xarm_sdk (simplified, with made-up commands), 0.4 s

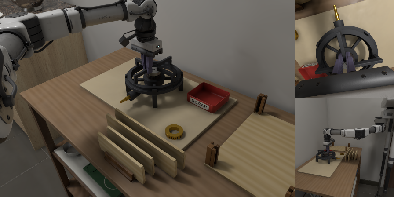R 793 216 885, 0 0 -100, 1 100 0, 10. Base. Camera 242 -353 1329, 56 59 -59, 70 -71 -5
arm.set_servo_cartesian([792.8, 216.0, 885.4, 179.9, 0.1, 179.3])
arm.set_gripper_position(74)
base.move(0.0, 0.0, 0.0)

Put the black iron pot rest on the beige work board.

arm.set_servo_cartesian([781.2, 240.2, 923.9, 179.9, -0.1, 179.3])
arm.set_gripper_position(7)
base.move(0.1, 0.0, 0.0)
